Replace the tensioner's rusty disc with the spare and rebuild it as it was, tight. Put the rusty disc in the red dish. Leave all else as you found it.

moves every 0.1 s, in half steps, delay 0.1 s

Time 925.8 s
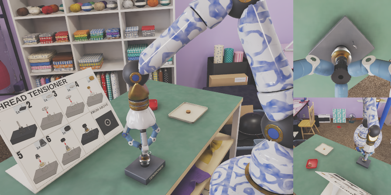C525 R489619411501600500593499464022t500480632i516508632m483509632e557512410

R500508500
R500502500
Rt500503499i496497498m505497497
Ri495497497
R500500500500502500500m506497496
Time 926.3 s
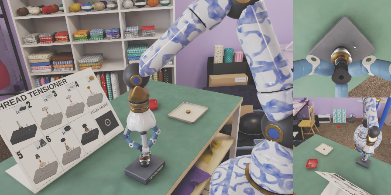C525 R489620411501600500593499464022t500480632i516508632m483509632e556512410

R500500500500514500500t500503498
R498502500500532500500
R498502498502552500500
R500500498502568500500t500503499m505496497
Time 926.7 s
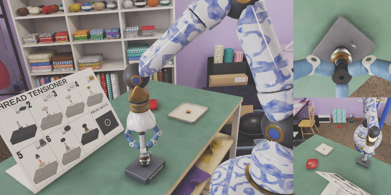C525 R489620410500600500585499448021t500481631i516508632m484510632e556512410

R500500498500588500500t500504499i494497497m505495497
R498500500500606500500
R498500500502614498500t500504498
R498502500502614498500i493497497
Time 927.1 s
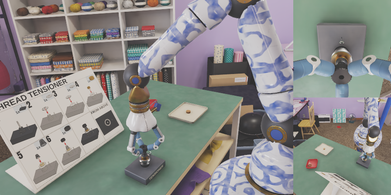C525 R489620410500600500520500402021t500480632i516508632m484509632e555511404

R498502500502614500500
R498500500502614500500
R498500502502614500500
R498502502502616500500
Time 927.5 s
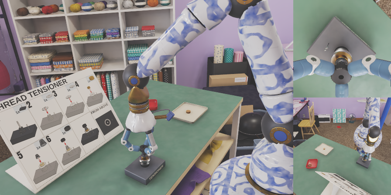C525 R488620410500600500447500415021t500480632i516508632m484509632e554510401

R498502502500616500500
R498502502500614500500
R500502504502614498500
R500502504502614498500
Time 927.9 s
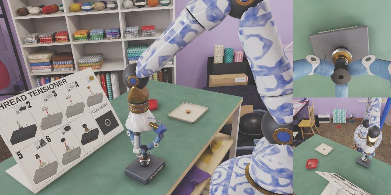C525 R488620410500600500401500486021t500480632i516507632m484509632e553510398

R500502502502616500500
R500500502502616500500
R500502502502616500500
R502502502502614500500
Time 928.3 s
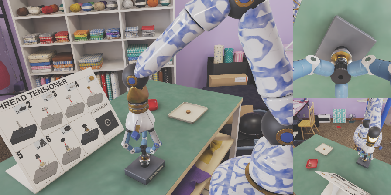C525 R488620410501600500426500568021t500480632i516507632m483509632e552510395

R502500502502614500500
R502502502502614500500
R502502500502614500500
R502502500500616500500
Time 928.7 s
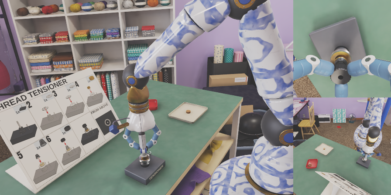C525 R488620411500600500504500600021t500480632i516507632m483508632e551510393

R502502500500614500500
R502502498502616498500
R502502498502616498500
R500502498502614500500
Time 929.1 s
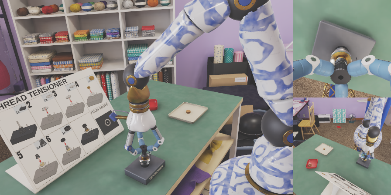C525 R489620411500600499586500551021t500480632i516507632m483509632e550510389

R500502498502614500500
R500502498502606498500e499502494
R500502498502566498500
R500502500500524500500
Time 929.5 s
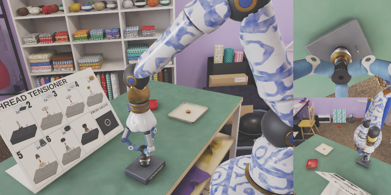C525 R489620410500600500598500482021t500480632i516508632m483509632e550510388

hold
hold
R500502500500496500500t500503499i495498498m504496498
R500502500500486500500t500501499i498499499m501499499
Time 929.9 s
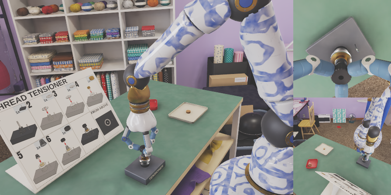C525 R489620410500600500598500480021t500480632i516508632m483509632e550510388

R498502500500446500500t500499500i501500500m500501500
R498502500498404500500t500499500i501500500m499501500
R500502500498386500500t500498500i502500500m499501500
R500500500498382500500t500498500i502500500
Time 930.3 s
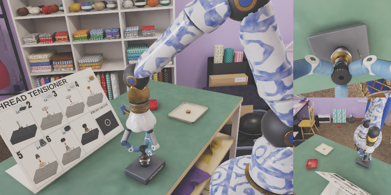C525 R489621411500600500592500539025t500479632i517509632m481509632e550510389

R500500500498382500500t500498500m499501500
R498500502498384500500t500499500
R498500502498384500500t500501500
R500500500498384502500t500501500i501501500
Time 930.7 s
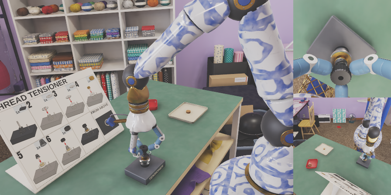C525 R488621411501600500537500593028t500477632i518509632m481510632e551510392

R500498500498382502500i501502500m500501500
R498498500498384500500i501502500
R498500500498384500500
R500500500498384500500t500499500
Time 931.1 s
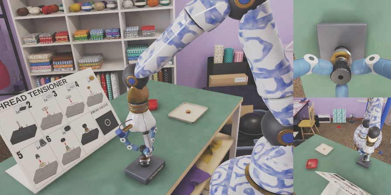C525 R488621411501600500442501582028t500478632i519511632m481511632e552510395

R500500500498384500500t500499501
R500500498498384500500
R500500498498384500500
R500500500498382500500
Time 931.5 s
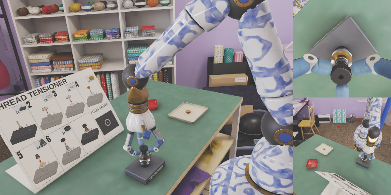C525 R488621410501600500402501517029t500477633i520511632m481511632e552510397

R500500500498384500500
R500500498498384500500
R502500498498384500500
R502500500498384500500m499500500
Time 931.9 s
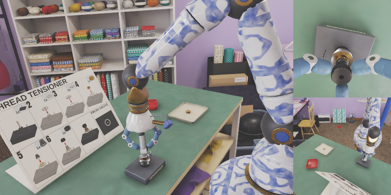C525 R488621410501600500425500434029t500477633i520511632m481511632e553511400

R500500500498384500500
R500500500498382500500i500501500
R502498500498384502500e508502525
R502498500498384502500
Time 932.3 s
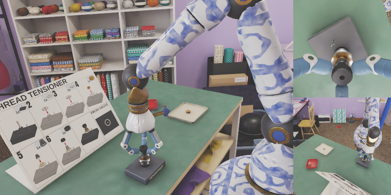C525 R488621410501600500504500400030t500476633i520511632m480511632e554511403

R502500500498386500500
R500502500498392500500
R500500500500432500500
R500498500500476500500
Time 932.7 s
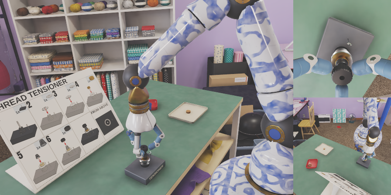C525 R489621410501600500577499436030t500476633i520512632m480511632e555512409

hold
hold
R502500500500506500500t500503500i498498500m502499500
R502500498500512500500t500506500i496497500m504498500
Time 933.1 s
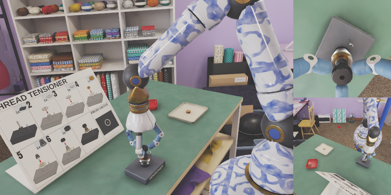C525 R489621410501600500577499436029t500477633i519512632m480511632e555512409

R500500500500528500500m504498500
R500500500500550500500t500499499i496498500m504498500
R500500498502578500500t500500499i499500500m501500500
R500500500502600500500t500502498i496498498m503498498
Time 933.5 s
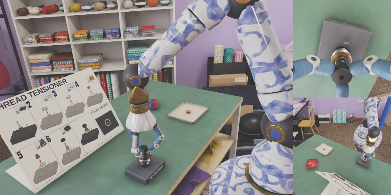C525 R489621410501600500547500412024t500479633i517509633m483510633e555511407

R500500500502610500500t500506497i494497496m505496496
R500500500502612500500t500506497i493496495m506495495
R498500500502612500500m506495496
R498500500500612500500
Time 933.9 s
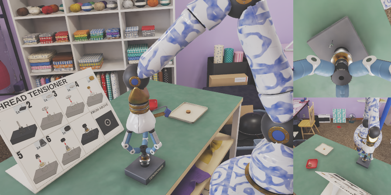C525 R488621410500600500476500403021t500480632i516509632m484510632e554511403

R500498502500612500500m505496497
R500498502502612498500
R500500502502612498500
R500500502502612500500
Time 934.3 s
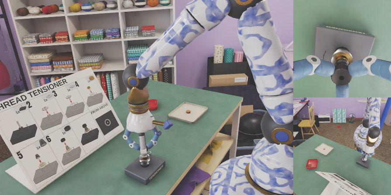C525 R488621410501600500411501454021t500480632i516509632m484510632e553510400

R500500502502612500500
R500500502502612500500
R500500502502612500500
R500500502502612500500
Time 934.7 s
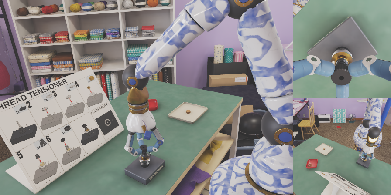C525 R488621410501600500411501546021t500480632i516508632m484510632e552510396

R500500502502612500500
R502500502502612500500m505495497
R502500502502612500500
R502500500502612500500
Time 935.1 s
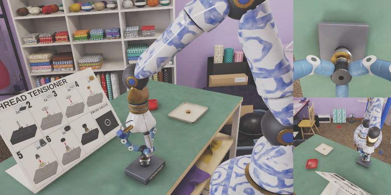C525 R488621411501600500467500594021t500480632i516508632m484509632e551510394

R502500500502610500500
R502500500502610500500
R502500500502612500500
R502500500502612500500
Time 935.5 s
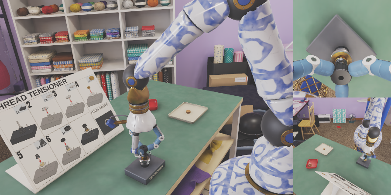C525 R489621411501600500558500581021t500480632i516508632m484509632e550510391

R502500500502612500500
R500500498502612500500
R500500498502612500500
R500500498502604500500i494497497m505495496
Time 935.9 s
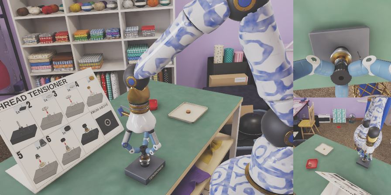C525 R489621410500600500598500520021t500480632i516508632m484509632e550510389

R500500500502566500500
hold
hold
hold
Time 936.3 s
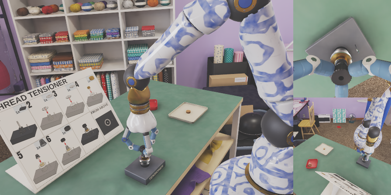C525 R489621410500600500598500481021t500480632i516509632m484509632e550510387

Rt500502499i497498498m503497498
R500500500498488500500t500499500i500499500m501500500
R500500500498448500500i501500500m499500500
R500500500498406500500t500498500i501501500m499501500
R500500500498386500500t500498500i502501500m498501500
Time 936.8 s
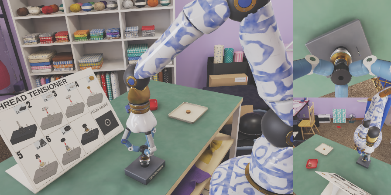C525 R489621410500600499598500519024t500478632i517510632m482509632e550510388

R500500502498384500500
R498498502498382500500m499501500
R498498500498382500500i502501500m499501500
R500500500498382502500m499501500
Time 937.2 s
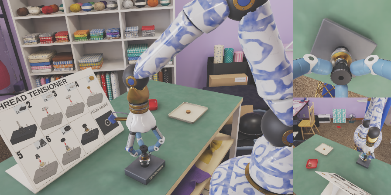C525 R488621411501600500557500582027t500477632i518510632m481510632e550510390

R500500502498384502500m499501500
R500500500498384500500
R498500500498382500500
R498500500498384500500
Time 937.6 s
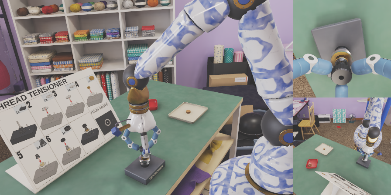C525 R488621411501600500471500596030t500477632i520511632m480511632e551510393

R500500500498384500500
R500500498498384500500
R500500500498382500500
R500500500498382500500e506502521
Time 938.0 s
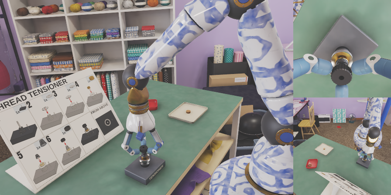C525 R488621411501600500404501527030t500477632i520511632m480511632e552510396

R500498498498384500500
R500498498498384500500
R500500498498384500500
R502500500498382500500
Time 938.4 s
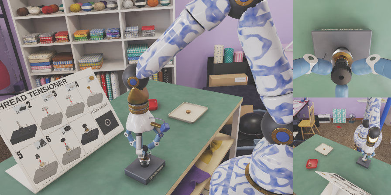C525 R488621410500600500418501442030t500477632i520511632m480511632e553510400

R502500500498384500500
R502500500498384500500
R500500500498384500500
R500500500498382500500
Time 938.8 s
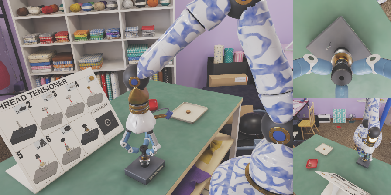C525 R488621410501600500482500402030t500477632i520511632m480511632e554511403

R502500500498382500500
R502500500498384500500
R500500500498392500500
R500498500498434502500
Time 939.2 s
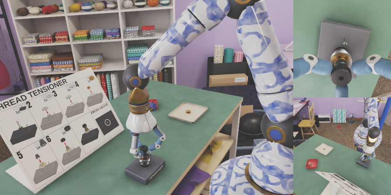C525 R489621410501600500565499424030t500477632i520511632m480511632e555512407

R500498500500476502500
hold
R500500500
Rt500503500i498499500m502499500
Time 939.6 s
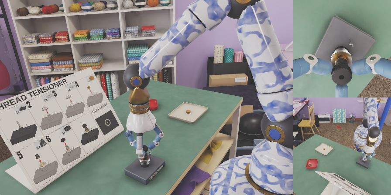C525 R489621410500600500579500438030t500477632i520511632m480511632e555512408

R500500500500506500500t500505500i496498500m504498500
R500500500500512500500t500505500m504498500
R500500500500528500500t500499500i496498500m504498500
R502500500500550500500t500500499i499499499m501499499
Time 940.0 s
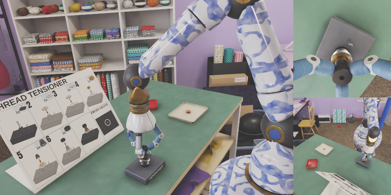C525 R489621410500600500574500433024t500480633i517510633m483510633e555512408

R500500500500578498500t500503498i496498497m504498497
R498500500502600498500t500506497i494497496m506496496
R498500500502610500500m506495495
R500500500502612500500
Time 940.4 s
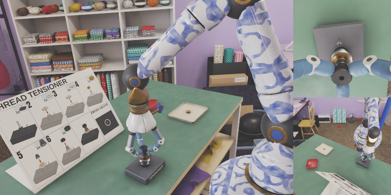C525 R488621410501600500520500402022t500480632i516509632m484510632e554511405

R500500500502612500500i494498497m505495497
R500498500502614500500
R500498500502612500500m504495497
R498500502500612500500
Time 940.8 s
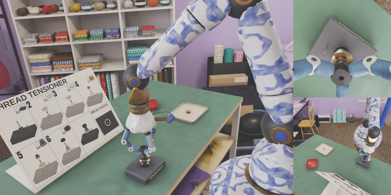C525 R488621410500600500439500421022t500481632i516509632m484510632e553511401

R498500502500612500500
R500500502502612498500
R500500502502612498500
R500500502502612500500
